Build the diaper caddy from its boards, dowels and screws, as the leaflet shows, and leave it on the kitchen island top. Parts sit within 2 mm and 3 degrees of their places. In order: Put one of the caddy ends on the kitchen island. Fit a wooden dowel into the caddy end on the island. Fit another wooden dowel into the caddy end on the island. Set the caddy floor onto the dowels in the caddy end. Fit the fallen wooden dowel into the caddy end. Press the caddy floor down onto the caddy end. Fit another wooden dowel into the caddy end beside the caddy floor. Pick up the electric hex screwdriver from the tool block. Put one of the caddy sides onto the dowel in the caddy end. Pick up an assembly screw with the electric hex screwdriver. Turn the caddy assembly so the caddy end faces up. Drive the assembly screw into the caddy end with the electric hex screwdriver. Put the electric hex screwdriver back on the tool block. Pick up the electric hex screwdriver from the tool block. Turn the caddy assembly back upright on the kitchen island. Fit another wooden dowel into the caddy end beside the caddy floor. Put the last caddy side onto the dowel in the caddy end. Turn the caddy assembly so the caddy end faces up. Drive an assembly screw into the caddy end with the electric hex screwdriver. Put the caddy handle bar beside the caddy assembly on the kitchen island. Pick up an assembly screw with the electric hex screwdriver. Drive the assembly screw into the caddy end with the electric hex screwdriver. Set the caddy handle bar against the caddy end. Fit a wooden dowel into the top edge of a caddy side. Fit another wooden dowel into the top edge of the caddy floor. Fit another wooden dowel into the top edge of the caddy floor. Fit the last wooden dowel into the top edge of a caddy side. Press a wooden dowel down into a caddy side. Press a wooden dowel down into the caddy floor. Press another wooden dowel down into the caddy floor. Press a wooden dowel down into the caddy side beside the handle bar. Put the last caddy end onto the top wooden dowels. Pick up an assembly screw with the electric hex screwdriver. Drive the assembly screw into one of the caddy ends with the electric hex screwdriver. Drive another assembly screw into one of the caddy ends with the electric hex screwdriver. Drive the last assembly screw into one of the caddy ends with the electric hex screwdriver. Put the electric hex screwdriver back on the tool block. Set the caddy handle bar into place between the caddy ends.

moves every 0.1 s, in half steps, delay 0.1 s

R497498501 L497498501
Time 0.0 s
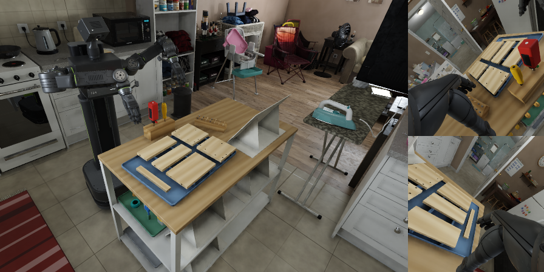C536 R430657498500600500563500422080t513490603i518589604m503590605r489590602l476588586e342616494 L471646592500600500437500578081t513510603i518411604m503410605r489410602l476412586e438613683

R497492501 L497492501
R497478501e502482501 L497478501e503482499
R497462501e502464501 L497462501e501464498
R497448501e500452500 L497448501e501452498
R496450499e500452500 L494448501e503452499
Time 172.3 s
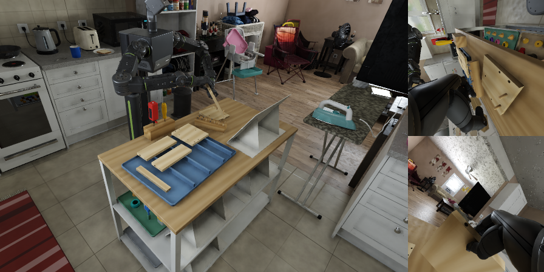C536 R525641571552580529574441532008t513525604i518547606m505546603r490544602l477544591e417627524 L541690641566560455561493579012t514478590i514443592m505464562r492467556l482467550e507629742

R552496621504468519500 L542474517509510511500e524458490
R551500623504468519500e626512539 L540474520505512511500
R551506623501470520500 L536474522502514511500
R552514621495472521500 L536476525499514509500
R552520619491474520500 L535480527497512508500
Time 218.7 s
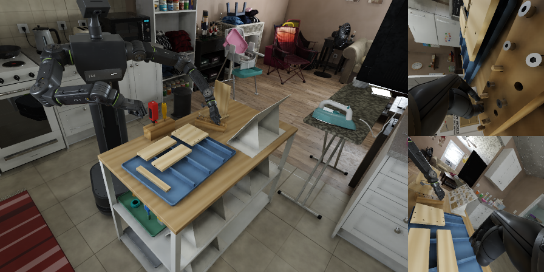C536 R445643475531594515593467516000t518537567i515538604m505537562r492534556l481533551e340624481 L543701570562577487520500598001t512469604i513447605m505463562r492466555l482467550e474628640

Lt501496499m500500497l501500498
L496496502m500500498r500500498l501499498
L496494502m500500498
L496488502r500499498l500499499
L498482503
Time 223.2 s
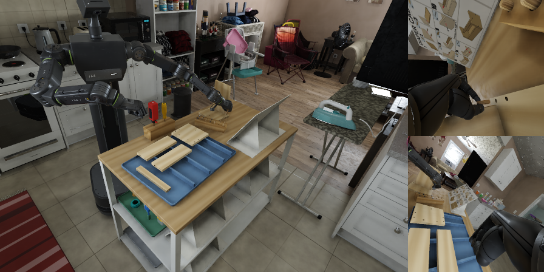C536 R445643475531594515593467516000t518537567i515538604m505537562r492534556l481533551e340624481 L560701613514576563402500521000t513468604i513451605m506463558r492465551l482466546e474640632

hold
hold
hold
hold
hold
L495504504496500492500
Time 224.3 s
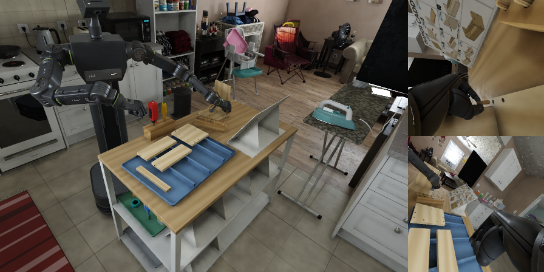C536 R445643475531594515593467516000t518537567i515538604m505537562r492534556l481533551e340624481 L560703613520578560403509521000t512468604i513451604m506463558r492465551l482466546e471642634

hold
hold
L496498502
hold
hold
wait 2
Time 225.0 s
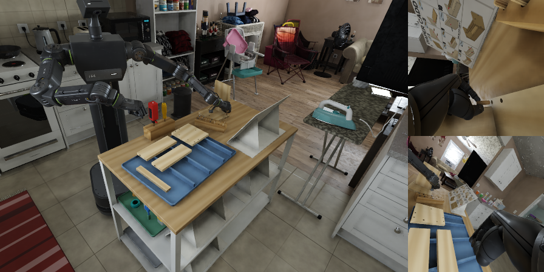C536 R445643475531594515593467516000t518537567i515538604m505537562r492534556l481533551e340624481 L560704613521578559403510521000t512468604i513451604m506463558r492465551l482466546e471642634

hold
L497500501504500501500
L498504499507500500500
L498506499
hold
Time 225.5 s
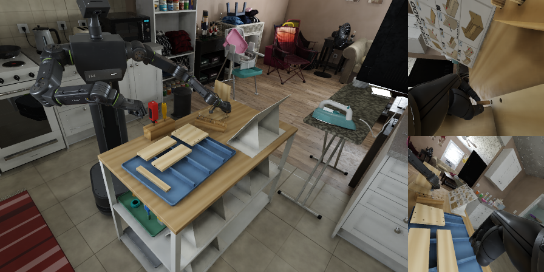C536 R445643475531594515593467516000t518537567i515538604m505537562r492534556l481533551e340624481 L560704613520576562403509521000t512468604i513451604m506463558r492465551l482466546e471643632

L497504501
hold
L496504502
hold
L499502502
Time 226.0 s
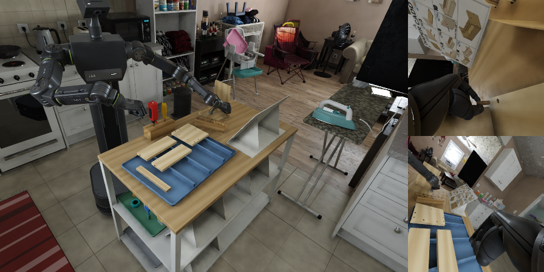C536 R445643475531594515593467516000t518537567i515538604m505537562r492534556l481533551e340624481 L560705613521576562403509521000t512468604i513451604m506463558r492465551l482466546e471643632

hold
hold
hold
hold
hold
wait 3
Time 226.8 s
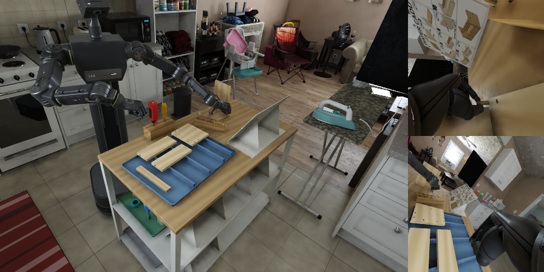C536 R445643475531594515593467516000t518537567i515538604m505537562r492534556l481533551e340624481 L560706613520576562403509521000t512469604i513451604m506463558r492465551l482466546e471644631

L496500502
L496504502
L496506502
L497508501
hold
Lt502497499
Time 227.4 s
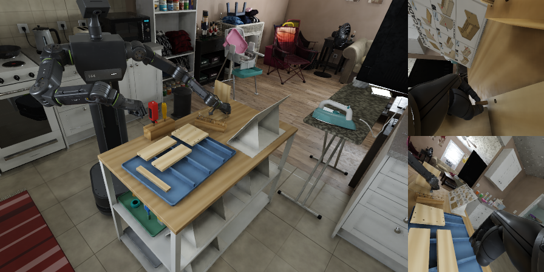C536 R445643475531594515593467516000t518537567i515538604m505537562r492534556l481533551e340624481 L560707613521576562403509521000t511469604i513451604m506463558r492465551l482466546e471644631

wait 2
Lt501498500i500502500
Lt499500500i500500501
Lt499501500i500499500
Lt500502500i500498500
Lt500503500i500497499
Lt500503500i500497500
Lt501506500i500496500m500500502r500500502l500500501
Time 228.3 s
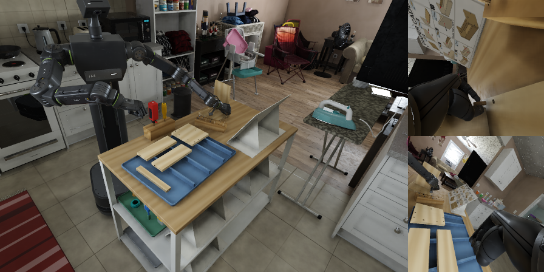C536 R445643475531594515593467516000t518537567i515538604m505537562r492534556l481533551e340624481 L560707613521576562403509521003t511471604i513449605m506463558r492465551l482466546e471645631

Lt501506500i499496500m500501503r500501502
Li499497500r500501503
Li499498501m500500502l500500501
Lm500500502r500500502l500500501
Li500499500r500500502l500500501
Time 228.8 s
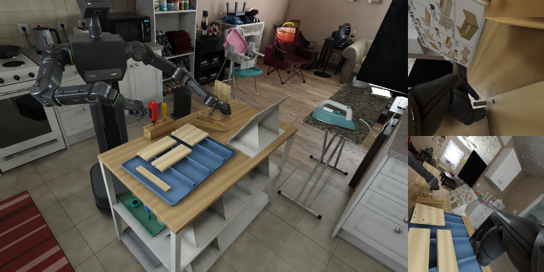C536 R445643475531594515593467516000t518537567i515538604m505537562r492534556l481533551e340624481 L560707613521576562403509521011t512477604i513444605m506464562r492466555l482466548e471645631

Ll500500501
hold
hold
Ll500500501
Ll501501501
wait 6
Le508494496
Le515480496
Le522468496
Le525462495
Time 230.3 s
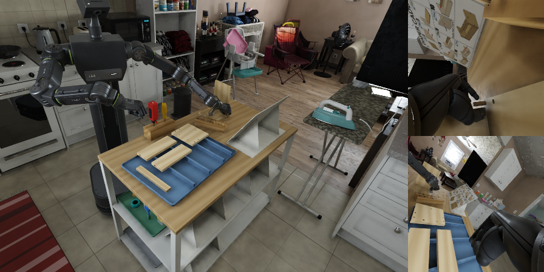C536 R445643475531594515593467516000t518537567i515538604m505537562r492534556l481533551e340624481 L560707613521576562403509521011t512477604i513444605m506464562r492466556l482467550e473642631

R497504508504500501500 L499488502e524460497
R498516520516502499500 L498466503e522452508
R495532538530504499500 L499440497
R492548560547506499500 L504414481498504499500
R489556572559508499500 L512398465496506495500
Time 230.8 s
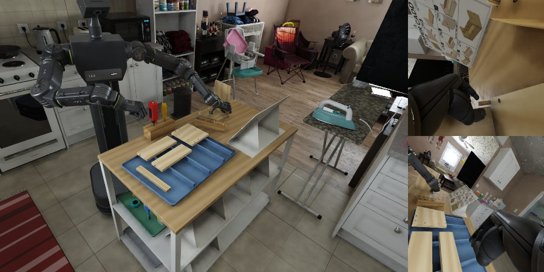C536 R446646480531592524593465511000t518537567i515538604m505537562r492534556l481533551e339629482 L560702613521576562403509521011t512477604i513444605m506464562r492466556l482467550e477630633

R487556579566510499500 L522390454496508492500
R487552579568510501500 L531386458497506491500
R483550581569510502500 L533380474501502491500e520432489
R483548581569510502500 L529376493504498491500
R482548582569512502500 L520372509505494493500e520366475
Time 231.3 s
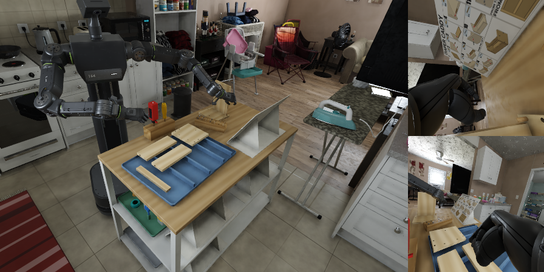C536 R443657497534570562593466487000t518537567i515538604m505537562r492534556l481533551e334646489 L567678605528575560404515525011t512477604i513444605m506464562r492466556l482467550e482614632

R482548582569512502500 L510372517505494496500
R481548584568512503500e472572554 L501370523504494498500
R479546583568512503500e472570558 L492370526504494498500
R479544583567512505500 L482370529501494498500
R481540577564510506500 L473382532499494502500
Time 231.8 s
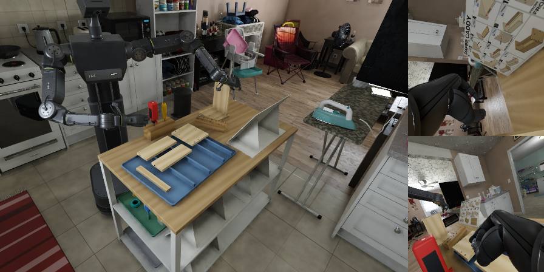C536 R440666516540533586591480465000t518537567i515538604m505537562r492534556l481533551e327662501 L569651608528572563404518522011t512477604i513444605m506464562r492466556l482467550e481584628

R482532565554510506500 L462404530497496508500
R483522549545508505500 L457436524496498512500
R487514533532506503500 L459470513497500515500
R491508520522504503500 L469494506500502514500
L482504502
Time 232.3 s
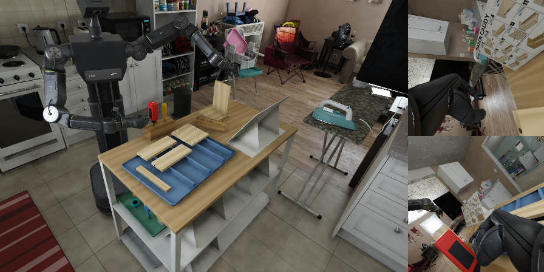C536 R438671527545503589589498455000t518537567i515538604m505537562r492534556l481533551e323670511 L561636613523575562403513521011t512477604i513444605m506464562r492466556l482467550e474570631

hold
hold
L494498501499500502500
hold
hold
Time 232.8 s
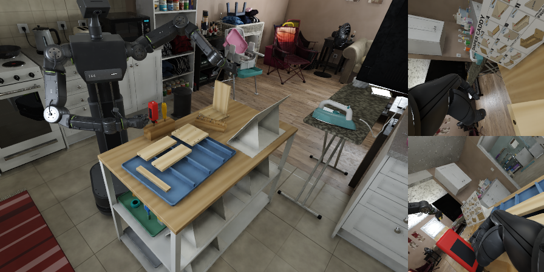C536 R437672528546500589589500454000t518537567i515538604m505537562r492534556l481533551e323670511 L560637613521576562403509521011t512477604i513444605m506464562r492466556l482467550e473570631

L497498501
hold
hold
R497496501 L497500501
hold
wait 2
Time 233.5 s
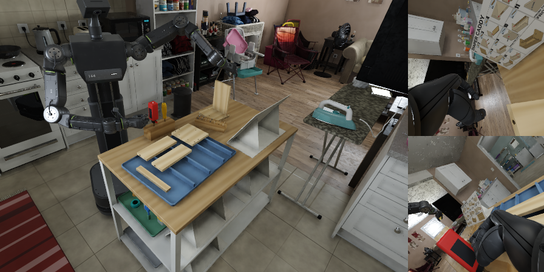C536 R437671528546500589589500454000t518537567i515538604m505537562r492534556l481533551e323670511 L560637613520576562403509521011t512477604i513444605m506464562r492466556l482467550e473570631

hold
Rt500500504i499506502m500500502 L497498501
Rt499496520i498521504m500502515r500499508l500499502
Rt497479534i500537503m499518534r499506530l501498517
Rt495459532i501540500m498537538r498528544l498516537
Rt496457518i503534497m499546529r498550538l495546536
Rt498469504i502521496m500532512r499547519l493554520
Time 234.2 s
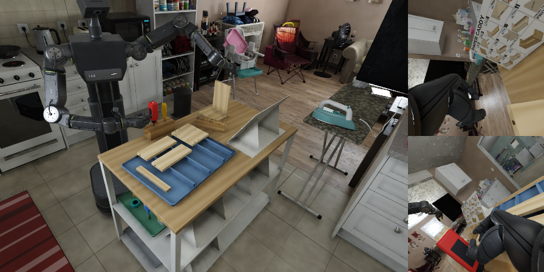C536 R437671528546500589589500454042t514512603i514574608m503559600r491546593l481535578e323670511 L560637613520576562403509521011t512477604i513444605m506464562r492466556l482467550e474570631

Ri503510497m500519501r499533503l497541500
Rm500510499r500515498l500516495
Rl501507496
Rm500504500
Rr500501500
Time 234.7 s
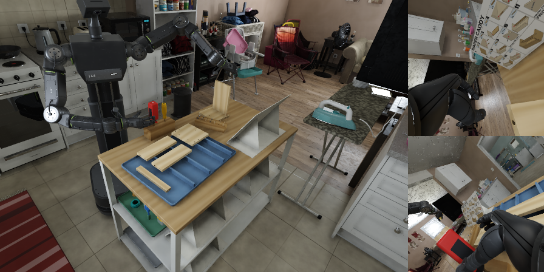C536 R437671528546500589589500454080t513490603i518589604m503589605r490589602l477584588e323670511 L560637613520576562403509521011t512477604i513444605m506464562r492466556l482467550e474570631

hold
hold
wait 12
R504500515
R511500530
R522500549501500498500
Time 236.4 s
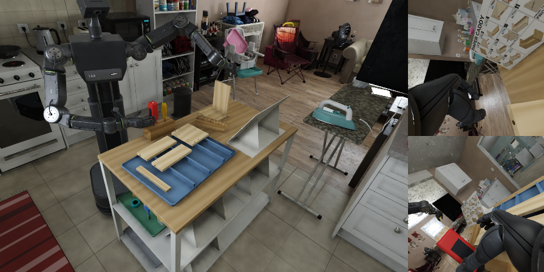C536 R438671530545500589589500455080t513490603i518589604m503589605r490590602l477586587e324671512 L560637613520576562403509521011t512477604i513444605m506464562r492466556l482467550e474570631

R528500561
R534500570
R533500572e536502515
R529500564e534500511
R522500552498500499500
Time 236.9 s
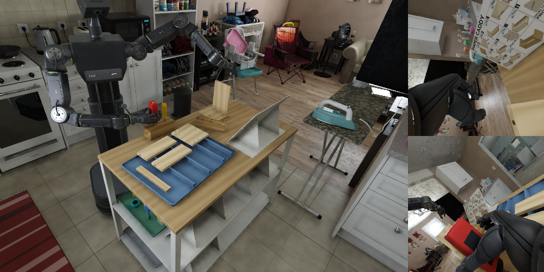C536 R446672544545499589589500455080t513490603i518589604m503589605r490590602l477586587e330672516 L560637613520576562403509521011t512477604i513444605m506464562r492466556l482467550e474570631

R515500537
R511498527
R504498515
Rt499500500
R499498504
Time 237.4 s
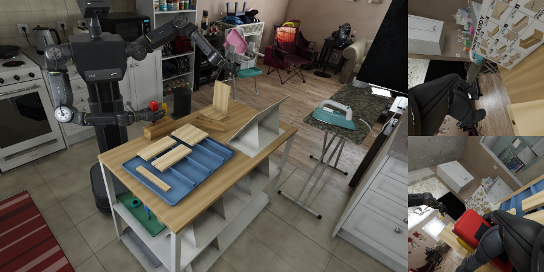C536 R448672549545500589589499455080t513489603i518589604m503589605r490590602l477586587e333672517 L560637613520576562403509521011t512477604i513444605m506464562r492466556l482467550e474570631

hold
hold
Ri500498501m500499500l499500500
Ri500490501m500495500r500495500l500495503
Rt500501500i500491501
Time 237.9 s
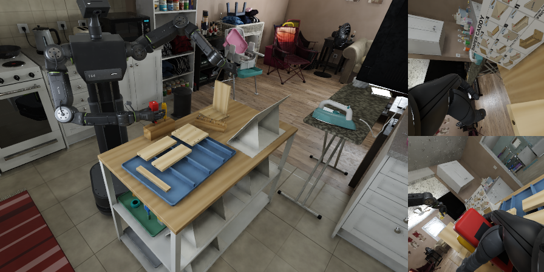C536 R448672549545500589589499455080t512489603i518587605m503588605r490589602l477584588e333672517 L560637613520576562403509521011t512477604i513444605m506464562r492466556l482467550e474570631

Rm500495500r500495500l500496502
Ri500495500m500495500r500495500l500497502
Ri500494500m500495500r500495500l500497501
Ri500494500m500495500r500495500l500497501
Ri500495500m500495500r500495500l500496501
